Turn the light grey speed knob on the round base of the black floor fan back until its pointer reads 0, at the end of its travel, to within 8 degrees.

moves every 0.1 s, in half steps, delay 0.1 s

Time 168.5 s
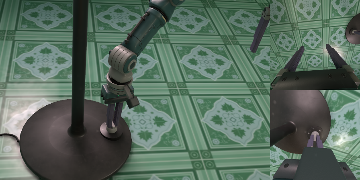C542 R509700425497600497592504539009e537603459 L604627435500600500401500485080e659573443

R498500498500480502497
R498500498500460502500
R498500498502440502500
R498500498502422504497
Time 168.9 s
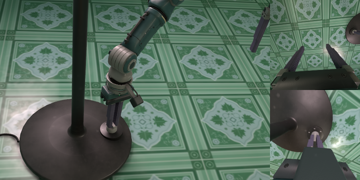C542 R509700425498600497583504556009e536603459 L604627435500600500401500485080e659573443

R498500498502410504497
R498500498502406506500
R498500498502406506500
R498500498502416504500
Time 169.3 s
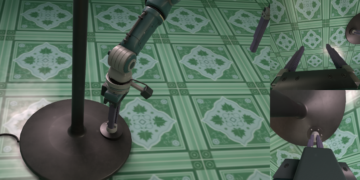C542 R509700425498600497534503594009e535603460 L604627435500600500401500485080e659573443

R498500498500428504500
R498500498500444504500
R498500498500462502500
R498500498500476502500
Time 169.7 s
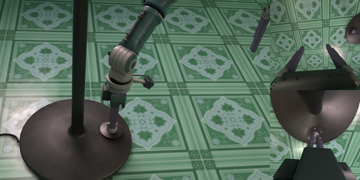C542 R509700425497600497487502599009e534603461 L604627435500600500401500485080e659573443

R498500498500486502500
R498500498498490502500
R498500498498490500500
R500500500500502500500
